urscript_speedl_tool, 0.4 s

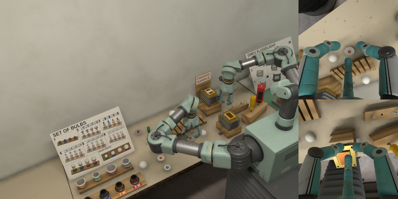R 348 1160 1333, 0 100 0, 98 0 -22, 21, tips 0 -18 147, 16 9 146, -16 9 146. L 105 1195 1114, 0 100 0, -90 0 -44, 38, tips 0 27 147, 23 -13 147, -24 -13 147. Base. Camera 1344, -7 63 77, 99 12 0

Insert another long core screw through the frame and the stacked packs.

speedl(in_tool([0.127, 0.073, 0.158, 0.00, -0.01, -0.22]), a=5) # right
rq_move(216) # right
set_thumb([0.000, -0.003, 0.000]) # right
set_index([0.000, 0.000, 0.000]) # right
set_middle([0.000, 0.000, 0.000]) # right
speedl(in_tool([-0.001, -0.003, 0.000, 0.00, 0.00, 0.00]), a=5) # left
rq_move(187) # left
set_thumb([0.000, 0.000, 0.000]) # left
set_index([0.000, 0.000, 0.000]) # left
set_middle([0.000, 0.000, 0.000]) # left
set_base([0.000, 0.000, 0.000])
